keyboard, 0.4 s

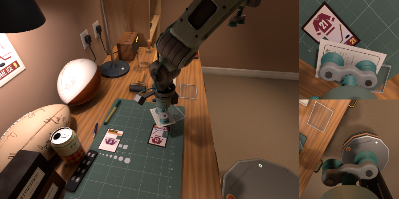R 303 192 606, 0 100 0, 80 0 59, 40. L 39 433 387, 0 100 -1, -30 1 95, 0. Camera 490, -1 67 74, 100 1 0

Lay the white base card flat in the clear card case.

L> d32 f12 w55 q8
